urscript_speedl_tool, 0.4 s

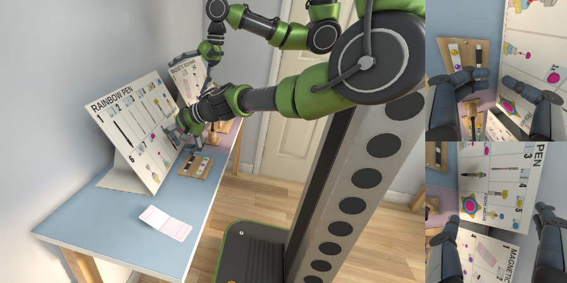R -79 193 784, -66 74 -12, -74 -67 -5, 126, tips 0 -75 146, 12 74 147, -12 74 147. L -86 377 599, -28 93 22, -92 -33 21, 18, tips 0 18 130, 12 -17 130, -12 -17 130. Base. Camera 463, 2 50 86, 100 -4 0

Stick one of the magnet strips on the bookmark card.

speedl(in_tool([0.000, 0.000, 0.000, 0.00, 0.00, 0.00]), a=5) # right
rq_move(0) # right
set_thumb([0.000, 0.000, 0.000]) # right
set_index([0.000, 0.000, 0.000]) # right
set_middle([0.000, 0.000, 0.000]) # right
speedl(in_tool([0.012, -0.050, 0.067, 0.55, 0.23, 0.00]), a=5) # left
rq_move(219) # left
set_thumb([0.000, 0.000, 0.000]) # left
set_index([0.000, 0.000, 0.000]) # left
set_middle([0.000, 0.000, 0.000]) # left
set_base([0.000, 0.000, 0.000])
